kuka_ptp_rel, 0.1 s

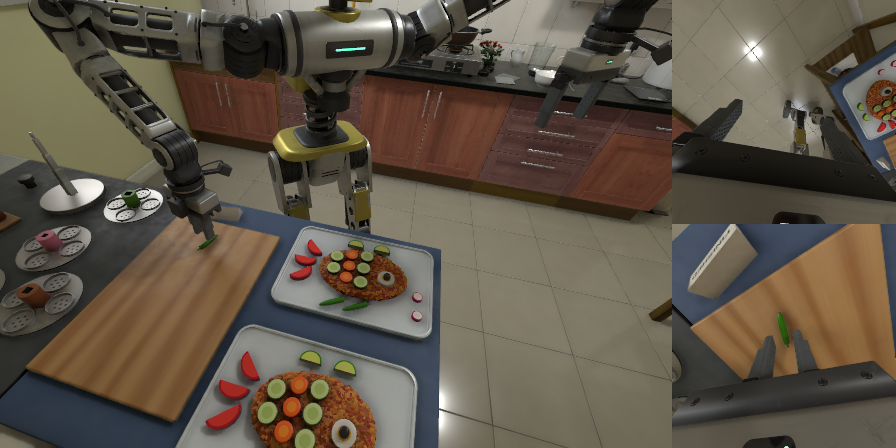R joints 52 107 -90 134 -110 56 89, 206 -402 857, 0 0 -100, 83 56 0, 26. L joints -32 132 35 95 124 -83 27, 439 322 1122, 0 0 -100, 0 -100 0, 110. Torso joints 434. Base. Camera 776 -356 1357, -65 34 -68, 42 90 5

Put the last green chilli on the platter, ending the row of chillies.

R: PTP_REL {A1 -0.66, A2 -1.03, A3 -0.85, A4 -0.80, A5 -1.39, A6 -1.07, A7 0.88}
L: PTP_REL {A1 0.10, A2 -0.12, A3 -0.04, A4 0.11, A5 -0.05, A6 0.00, A7 0.01}
